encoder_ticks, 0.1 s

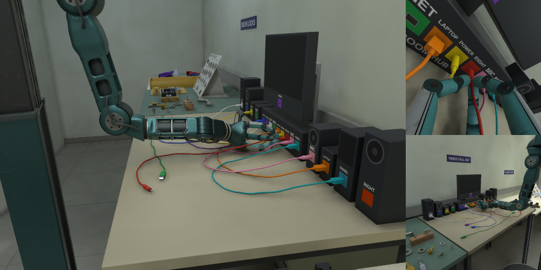R joints 17 3 84 56 -30 17, 608 -152 894, 85 -51 -12, -44 -82 36, 5, tips 0 -15 152, 7 4 152, -8 4 153. Torso joints 695. Base. Camera 42 -922 1210, 36 88 -30, 92 -38 -3
2244,2087,3001,2683,1710,2242,5,0,-15,152,7,4,152,-8,4,153,695,0,0,2048

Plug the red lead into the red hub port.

2242,2102,2982,2688,1718,2238,1,0,-14,151,6,3,152,-5,3,152,696,0,0,2048
